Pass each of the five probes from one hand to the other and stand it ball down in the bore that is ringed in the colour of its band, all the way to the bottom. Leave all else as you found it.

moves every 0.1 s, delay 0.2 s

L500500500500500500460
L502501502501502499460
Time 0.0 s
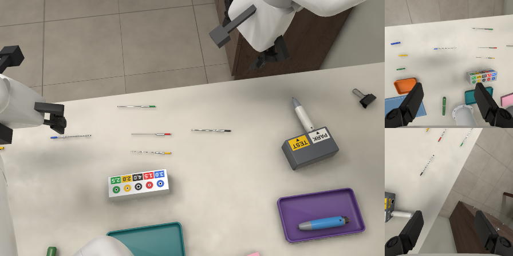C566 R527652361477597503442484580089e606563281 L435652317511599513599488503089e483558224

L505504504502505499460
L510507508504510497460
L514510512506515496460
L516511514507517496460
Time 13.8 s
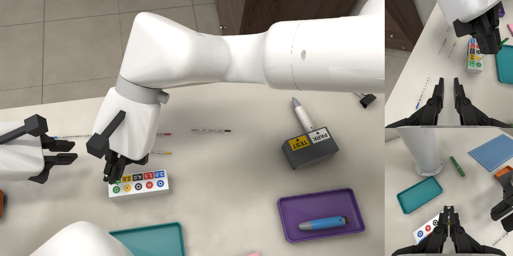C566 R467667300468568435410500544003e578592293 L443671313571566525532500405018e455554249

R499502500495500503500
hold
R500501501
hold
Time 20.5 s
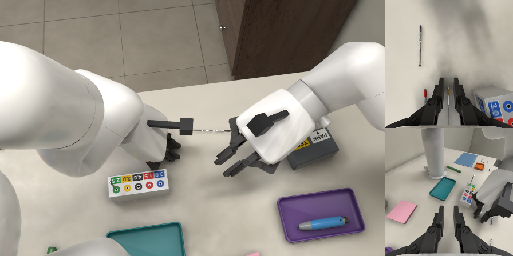C566 R519660303425543450443496582018e615559277 L493690321550587498496500400018e463555259

hold
L500501500500500500485
hold
hold
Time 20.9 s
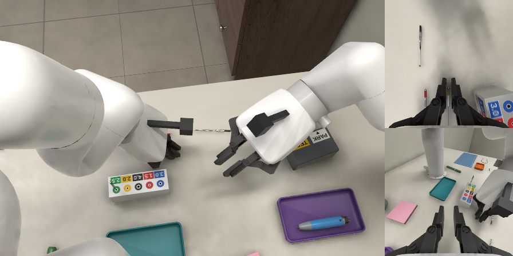C566 R519660303425543450443496582018e615559277 L493690321550587498496500400008e463555259

hold
hold
hold
hold
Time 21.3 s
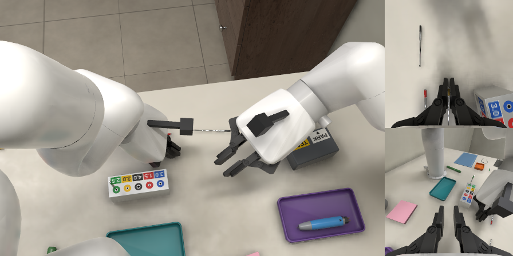C566 R519660303425543450443496582018e615559277 L493690321550587498495500400003e463555259

hold
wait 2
R497508504499502501500 L500494500
R493517510499504503500 L500485500
R488527517498507505500 L499471502501500499500
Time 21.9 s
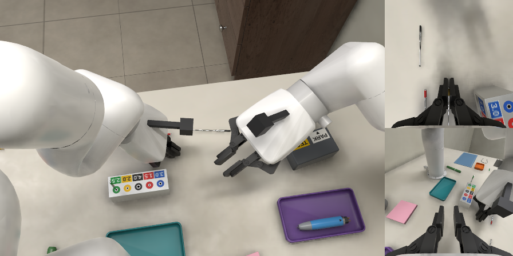C566 R519660303425543450443496582018e615559277 L493690321550587498495500400003e463555259

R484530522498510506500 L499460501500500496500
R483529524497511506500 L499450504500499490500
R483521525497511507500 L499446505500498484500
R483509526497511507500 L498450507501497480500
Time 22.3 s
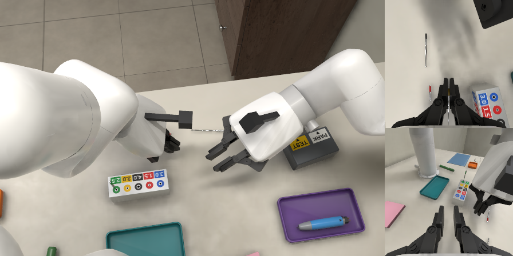C566 R514668309419537456450495587018e613565288 L493680321551586499496501400003e466554248

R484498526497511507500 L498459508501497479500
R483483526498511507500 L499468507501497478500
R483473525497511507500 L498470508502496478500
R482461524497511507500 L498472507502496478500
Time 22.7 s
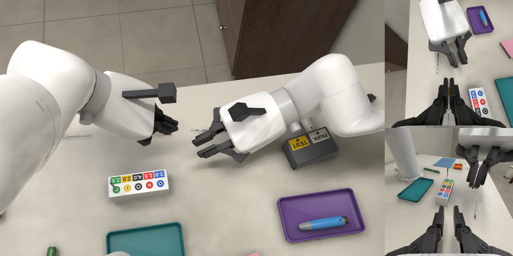C566 R508673318410528466464495593018e611572298 L492661323569572502500503400003e469554239

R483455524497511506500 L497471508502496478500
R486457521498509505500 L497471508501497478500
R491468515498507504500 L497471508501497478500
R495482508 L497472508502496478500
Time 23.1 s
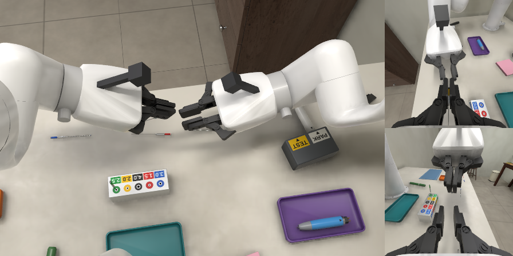C566 R501659328404518479478496597018e612570295 L491650326586550508507505400003e465553242

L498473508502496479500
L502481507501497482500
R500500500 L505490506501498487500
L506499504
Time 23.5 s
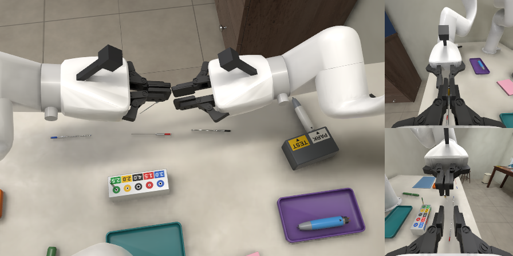C566 R498651332402515485484497599018e613567292 L491639329596524514513504401003e461553247

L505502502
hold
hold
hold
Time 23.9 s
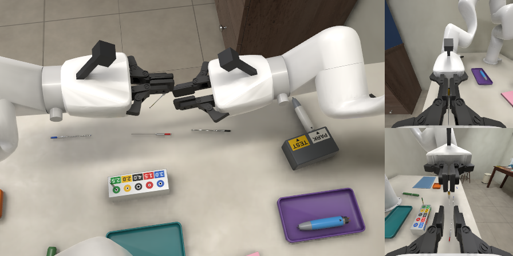C566 R498651332402514485484497599018e613567292 L492637331598512516515504401003e459554251

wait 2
R496497499
R493494498
R491492497
R492493499
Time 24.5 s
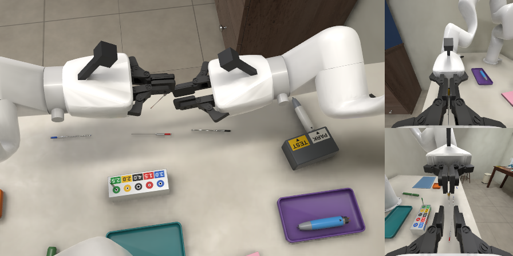C566 R498651332402514485484497599018e613567292 L493637331598512516515503401003e459554251

R493494499
R494495498500500501500
hold
hold
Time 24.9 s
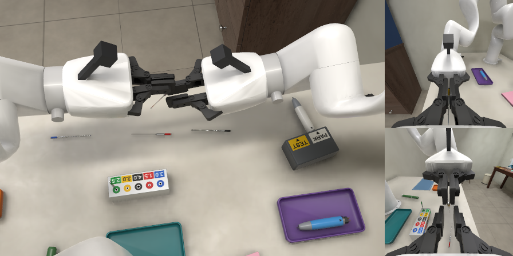C566 R495648332402514485484497599018e612567291 L493637331598512516515503401003e459554251

hold
R500500500500500500482
hold
hold
hold
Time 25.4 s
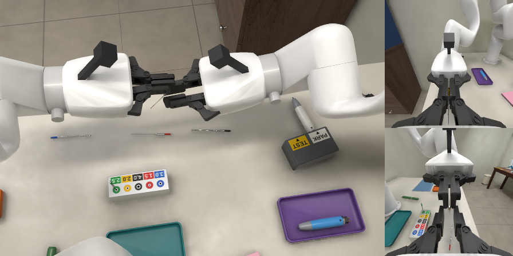C566 R494647331402514485484497599018e612567291 L493637331598512516515503401003e459554251

hold
R500500500
hold
hold
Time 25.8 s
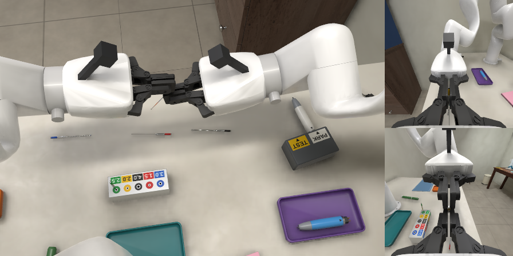C566 R494647331402514485484497599003e612567291 L493637331598512516515503401003e459554251

hold
hold
L500500501500500500512
hold
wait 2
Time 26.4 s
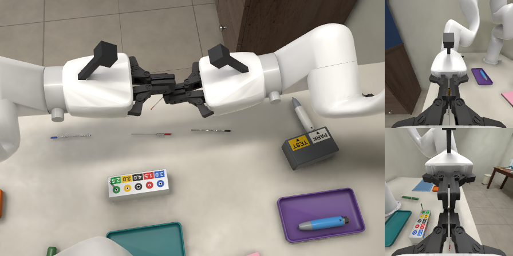C566 R494647331402514485484497599003e612567291 L493637331598512516515503401004e459554251

hold
hold
R501501500 L499498499
R503502500 L497494499
R501506496501499497500 L490495498500500502500
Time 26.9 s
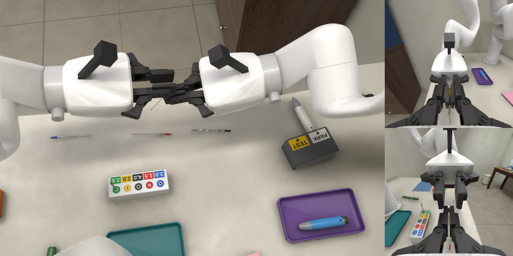C566 R494647331402514485484497599003e612567291 L493637331598512516515503401018e459554252

R496509489503497493500 L481501496499500507500
R488512479504494488500 L474513494498500512500
R483512475504493485500 L471526493497500516500
R481513473504492484500 L469537491496500518500
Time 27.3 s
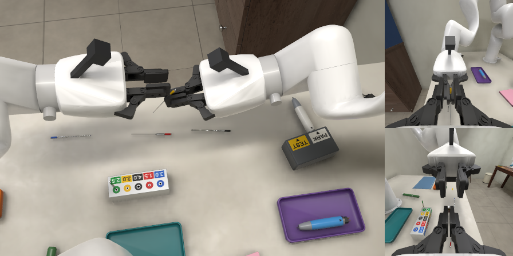C566 R494649329403518483482496598003e611567291 L489636330597516516515503401018e459554249

R480513472504492483500 L468539492496500519500
R480514472505493483500 L468540492496501520500
R480513472505493483500 L469540492496501520500
R480514471505492483500 L468540492496501521500
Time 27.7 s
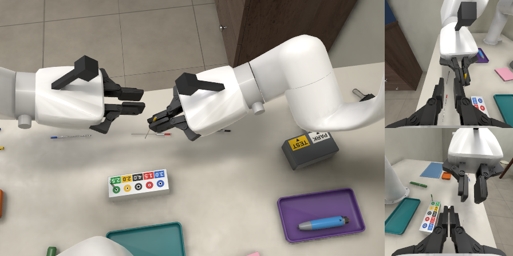C566 R487655319411538475471496596003e606566287 L477648327591538515515502401018e459554248

R481515472505492484500 L469540492496500520500
R482517473505493485500 L472536493497500519500
R484518476504494486500 L478528494497500515500
R488516482503496489500 L486518496498501510500
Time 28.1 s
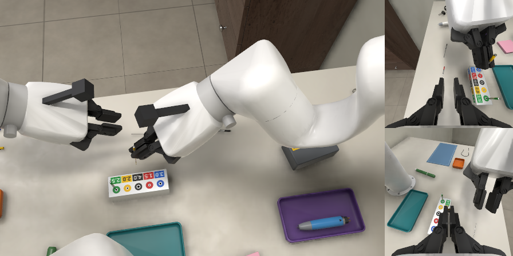C566 R479660308426559469459497591003e598568284 L464664324578562511514501401018e458554250

R494511490502497494500 L494509498499501505500
R498506497
R500504501
hold
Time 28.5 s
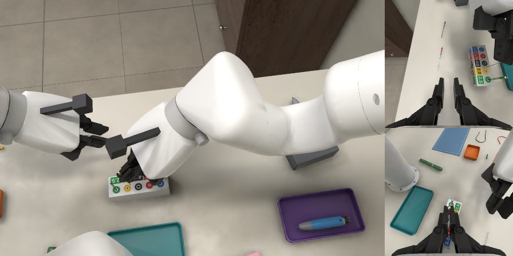C566 R474666300437570467453500588003e591570282 L458672322569572509513500401018e457554252

hold
hold
hold
hold
hold
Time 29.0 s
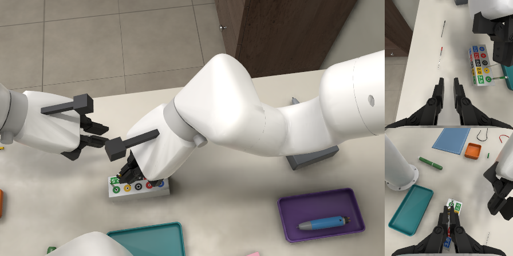C566 R474667300437571467453500588003e591571283 L458672322568573509513500401018e457554251

R500499500
R500498500499500501500
R500498500498500503500
R499499500497500505500
R499501499497500506500
R498501499497500505500
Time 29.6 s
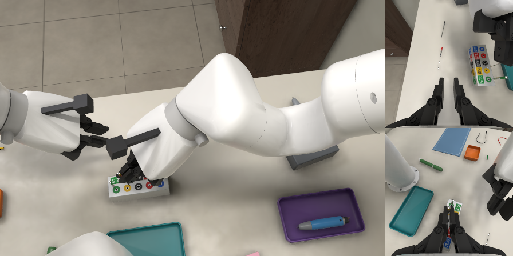C566 R474667300436569466453500588003e591571283 L458672322568573509513500401018e457554251

R499501500498500503500
R500501500
R500501500
hold
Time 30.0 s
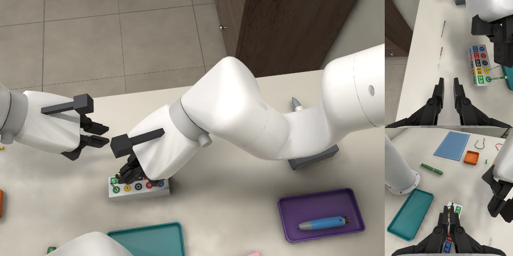C566 R473667300432564464453500588003e592572286 L458672322568573509513500401018e457554251

hold
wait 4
R500502500
R500504500
R500506500
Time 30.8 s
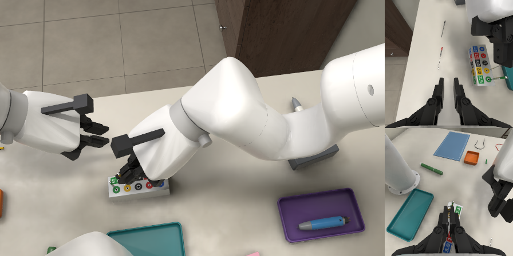C566 R473667300432563464453500588003e592572286 L458672322568573509513500401018e457554251

R500506500
hold
hold
hold
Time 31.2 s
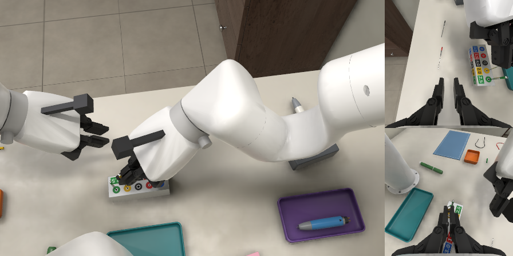C566 R473669300432563464453500588003e592573287 L458672322568573509513500401018e457554251

R500505500
R500509500
R500514500
R500514500
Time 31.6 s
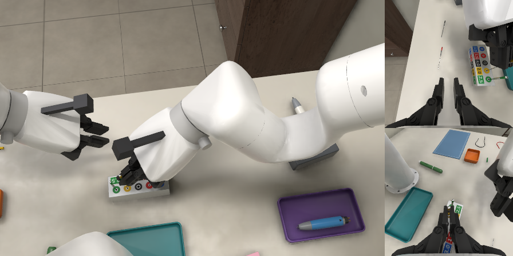C566 R473671300432564464453500588003e591574287 L458672322568573509513500401018e457554251

R500514500
R500511500
R500507500e496503500
R500504500
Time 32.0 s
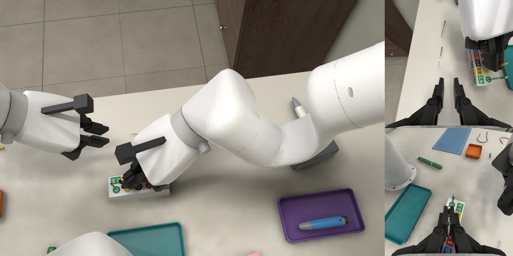C566 R474676300432564463453500588003e590576290 L458672322568573509513500401018e457554251

hold
hold
R500501500500500500512
R500500500
hold
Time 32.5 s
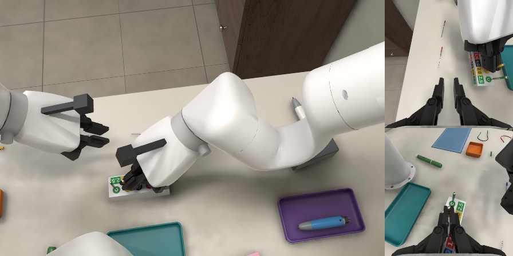C566 R474678300432563463453500588003e589577290 L458672322568573509513500401018e457554251

hold
hold
hold
L500499500
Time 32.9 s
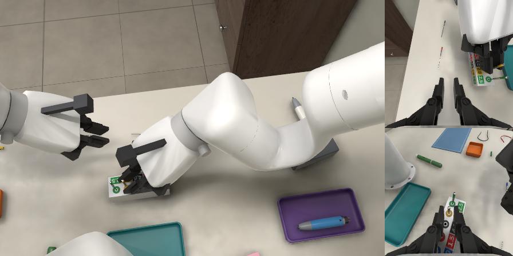C566 R474678300432563463453500588018e589577290 L458672322568573509513500401018e457554251

L500495500
R500499501 L502490500
R503494502 L512489502
R507488503500501501500 L525491505500501500500
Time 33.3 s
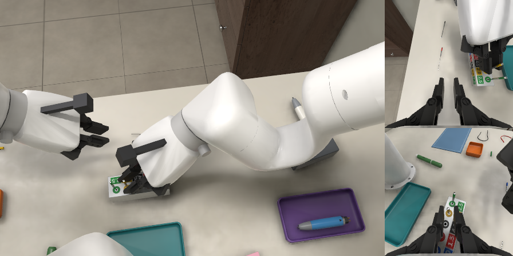C566 R474678300432563463453500588018e589577290 L458671322568573509513500401018e458554251

R514478502499502502500 L539498508500503500500
R519472496497503503500 L545505510500503500500
R522470487495506506500 L551511510500504500500
R524475479493509508500 L551512510500503500500
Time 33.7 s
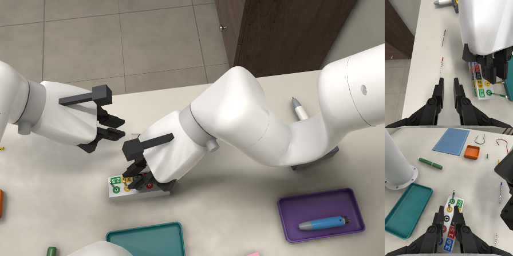C566 R477672300430562464455500589018e592574288 L469669325568573507511500401018e461553248

R523482473491510509500 L552512510500503500500
R521484473491510509500 L552511511500503500500
R516489478493508508500 L552511511501503500500
R512492483495506506500 L552511511501503500500
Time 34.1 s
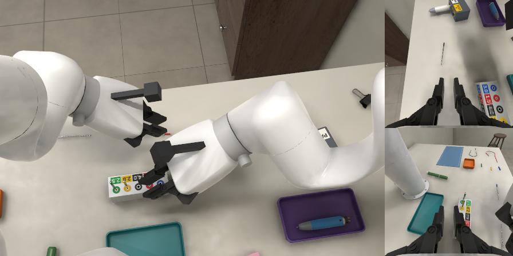C566 R486662292420550468466505594018e603565282 L489673329568573503506499400018e462554252

R506496491497503504500 L552512511501503500500
L549512511501503500500e500508527
L541513508500503501500
R500500500 L530513506
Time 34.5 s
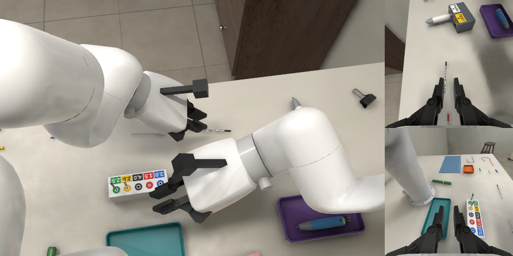C566 R491659287414543472472508596018e607560276 L509678333569573500501500400018e463556261

L516510504
L506507502
L500504501
hold
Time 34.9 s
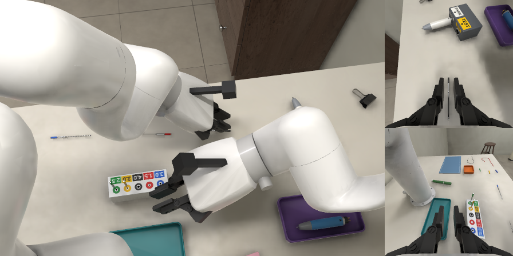C566 R491659287414542471472508596018e607560276 L519682335568573499499499400018e463559270

hold
hold
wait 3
L505504500
L511508500
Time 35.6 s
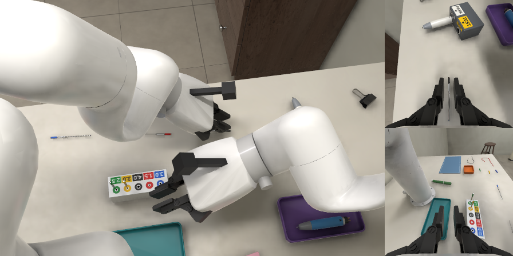C566 R491659287414542471472508596018e607560276 L519683335568573499499500400018e462559271

L515512498
L513513499
L508512500
L504509500
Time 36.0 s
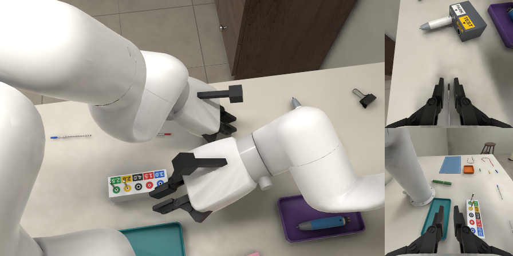C566 R491659287414542471472508596018e607560276 L523686335568573499499499400018e463561274

hold
L500502499
hold
L500501500
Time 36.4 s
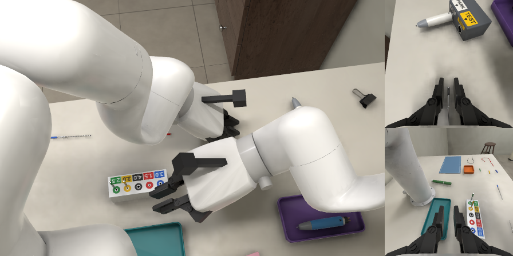C566 R491659287414542471472508596018e607560276 L525690335568573499499500400018e463563278

L500501500500500500482
hold
hold
L500500500
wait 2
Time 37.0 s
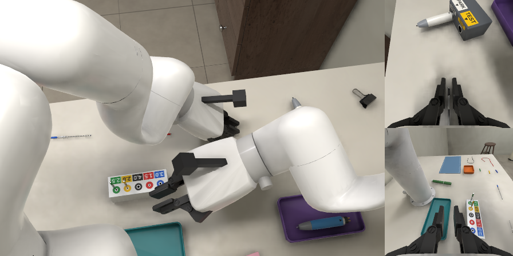C566 R491659287414542471472508596018e607560276 L525690335568573499499500400008e463563278

hold
hold
hold
hold
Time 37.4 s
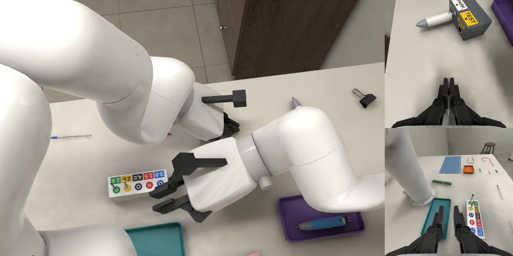C566 R491659287414542471472508596018e607560276 L525690335568573499499500400003e463563278

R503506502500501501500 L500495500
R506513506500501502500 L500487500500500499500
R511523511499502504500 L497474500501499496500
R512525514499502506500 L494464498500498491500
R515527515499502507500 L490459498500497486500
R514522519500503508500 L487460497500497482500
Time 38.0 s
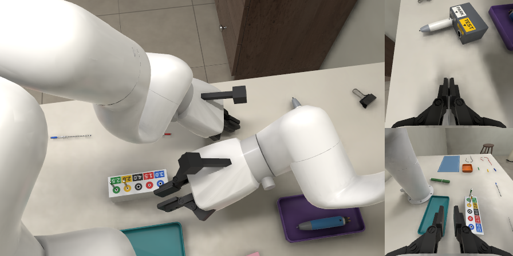C566 R492664289413540472473507596018e606562279 L525685335569572500499500400003e463560274

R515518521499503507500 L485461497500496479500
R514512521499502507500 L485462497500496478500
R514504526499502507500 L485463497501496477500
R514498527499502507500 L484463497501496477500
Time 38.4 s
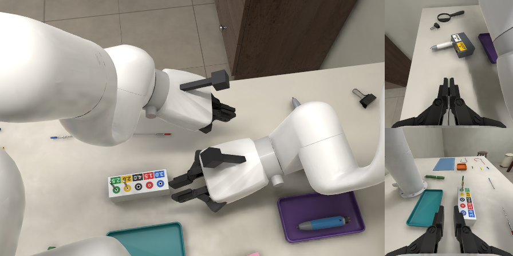C566 R498673296408531475476506597018e606567289 L520669334583556504505501400003e462556262

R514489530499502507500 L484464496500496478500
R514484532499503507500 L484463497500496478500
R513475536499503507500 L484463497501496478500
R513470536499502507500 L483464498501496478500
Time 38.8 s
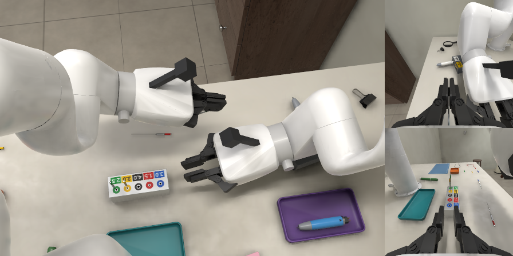C566 R504673306405522478478505597018e609570294 L514654332595530510511500401003e461555257

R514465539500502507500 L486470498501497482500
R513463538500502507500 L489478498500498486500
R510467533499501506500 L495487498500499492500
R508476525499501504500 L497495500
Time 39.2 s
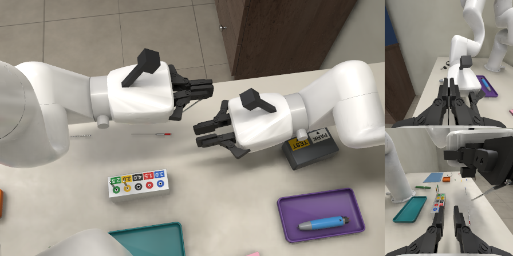C566 R509662321403513481482504598018e615567293 L508641331599504516516497401003e459555256

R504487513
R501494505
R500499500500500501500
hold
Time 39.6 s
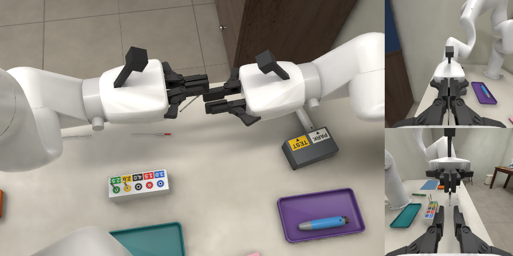C566 R512651331402508483483504599018e618566291 L507638331598497517517496402003e458555257

hold
hold
R497497499500500498500
R494494499500500496500
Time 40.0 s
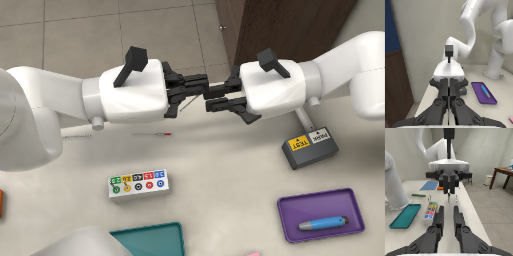C566 R512651331402507483483504599018e618566291 L507638331599497517517496402003e458555257

R492490499501499495500
R493491500501500494500
R495493501501500495500
R496496499
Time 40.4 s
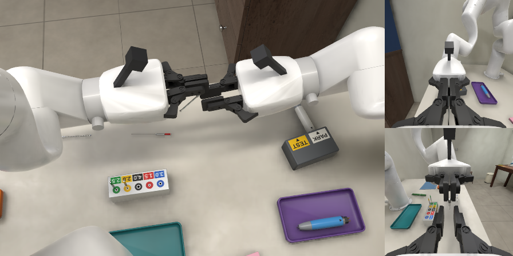C566 R510649331402512483483504598018e617564288 L507638331599497517517496402003e458555257

R498499500500500498500
hold
hold
R501500500500500500482
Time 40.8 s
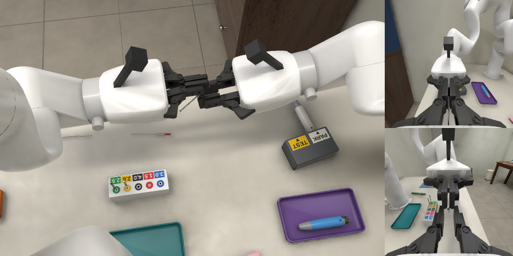C566 R509647331403516483483504598018e617563285 L507638331599497517517496402003e458555257

hold
hold
hold
hold
hold
